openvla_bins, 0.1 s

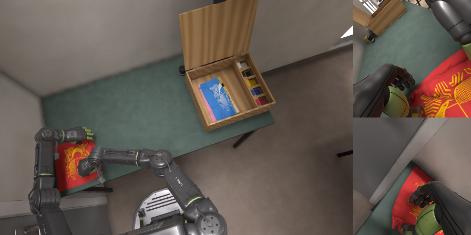R -429 276 1142, 4 30 95, -93 35 -8, 48, tips 15 15 124, 21 78 126, 4 79 125, -12 79 122, -27 81 109. L -488 128 1196, 3 33 94, -94 32 -8, 48, tips 15 -16 124, 21 -78 125, 4 -78 125, -12 -79 122, -27 -81 110. Base. Camera 1194, -3 -32 -95

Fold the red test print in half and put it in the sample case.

128 128 129 128 128 128 128 128 128 128 128 128 128 128 128 128 128 128 128 128 128 128 128 130 128 130 129 127 127 128 128 128 128 128 128 128 128 128 128 128 128 128 128 128 128 128 128
